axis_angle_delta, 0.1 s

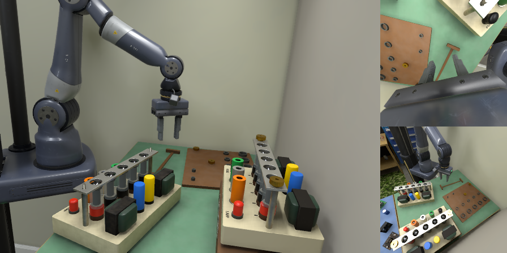R 384 -174 952, -1 0 -100, -100 -1 1, 46. Base. Camera 33 -991 1255, 44 85 -29, 89 -44 7

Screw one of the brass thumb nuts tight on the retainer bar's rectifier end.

position: 4.1 3.4 -1.2; rotation: 0.03 -0.03 1.00 13.4
base: 0.0 0.0 0.0
